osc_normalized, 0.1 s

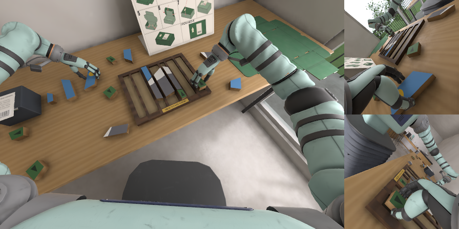R 523 -97 843, -4 5 -100, -48 88 6, 29, tips 12 19 104, 20 61 106, 5 61 105. L 556 408 825, 0 0 -100, -18 98 0, 47, tips 13 -10 104, 20 -69 105, 5 -69 105. Base. Camera 192 5 1240, 41 3 -91, 5 -100 -1

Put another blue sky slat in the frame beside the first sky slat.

[0.002, -0.004, -0.008, 0.000, 0.000, 0.000, 0.65, 0.000, 0.000, 0.000, 0.000, 0.000, 0.000, 0.000, 0.000, 0.000, -0.001, 0.000, -0.009, 0.000, 0.000, 0.000, 0.08, 0.000, 0.046, 0.000, 0.000, -0.052, 0.000, 0.000, -0.053, 0.000, 0.000, 0.000, 0.000]
